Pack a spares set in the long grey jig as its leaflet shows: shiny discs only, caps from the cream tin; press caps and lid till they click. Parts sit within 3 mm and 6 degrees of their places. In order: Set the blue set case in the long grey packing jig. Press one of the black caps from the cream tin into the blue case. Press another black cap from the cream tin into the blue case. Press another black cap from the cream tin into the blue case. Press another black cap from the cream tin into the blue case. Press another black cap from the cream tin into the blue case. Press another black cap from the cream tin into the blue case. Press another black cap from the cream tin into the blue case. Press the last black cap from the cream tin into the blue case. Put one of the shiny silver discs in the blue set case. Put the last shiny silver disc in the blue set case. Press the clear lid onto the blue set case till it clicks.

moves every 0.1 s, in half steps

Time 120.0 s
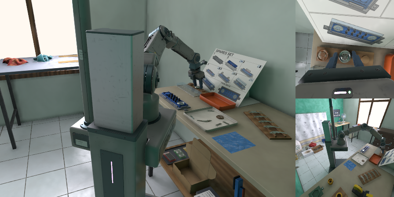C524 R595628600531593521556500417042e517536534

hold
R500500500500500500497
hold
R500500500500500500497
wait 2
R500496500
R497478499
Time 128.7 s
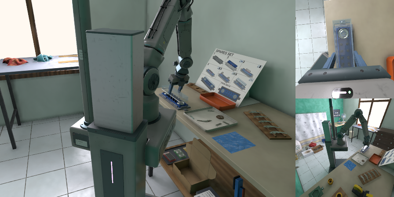C524 R544620548486593533592500540056e531488491

R500514500
R498528501
R498528501
R500520500
R500516500
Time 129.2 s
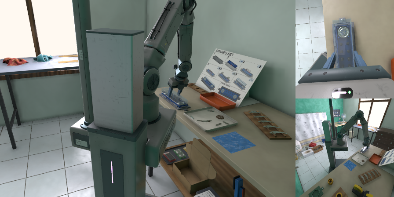C524 R544625548486593533592500540056e536492493

R502516499
hold
R499506503
hold
hold
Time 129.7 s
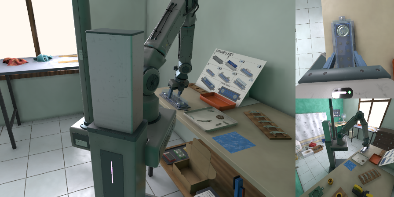C524 R544627547485593534592500540056e538493492

R499512503
R499518503
R499520503
R497520503
R497516503
R497508503
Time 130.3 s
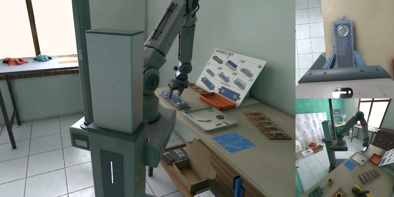C524 R544627547485593534592500540056e539493492

R497498503
R497488503
R497488503
hold
R499496504
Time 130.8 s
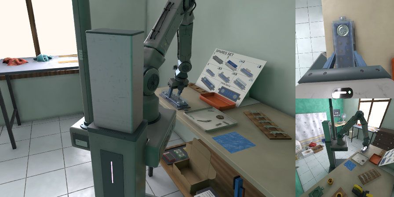C524 R544626547486594532592500540056e535492493

hold
hold
hold
R499504503
R499508503
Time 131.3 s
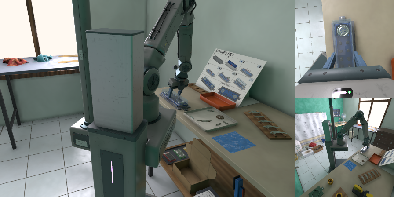C524 R544626547486593533592500540056e536492493

R499508504
R499504504500502500516
hold
R499500503500500500500
hold
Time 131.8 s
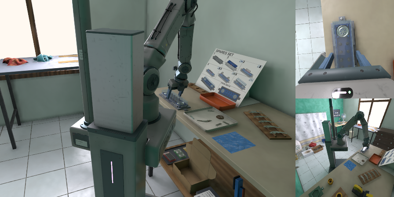C524 R544627548486593533592500540072e537493493

R502496499
R500480500
R497458499
R489442491
R480436486500500500503
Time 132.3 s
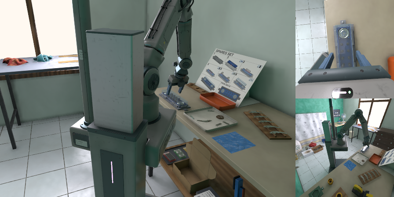C524 R543619547486593533592500540072e530487490

R471434478
R466434474
R468444475
R474458481
R487478492
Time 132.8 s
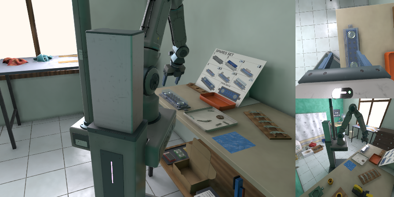C524 R535603541486593534592500539075e516477478

R495494498
hold
hold
hold
hold
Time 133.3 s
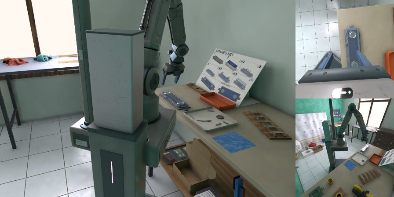C524 R535602541486593533592500539075e515477477

hold
hold
hold
hold
hold
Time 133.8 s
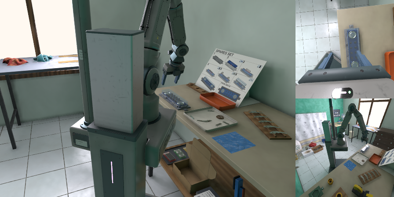C524 R535602541486593533592500539075e515477477

done
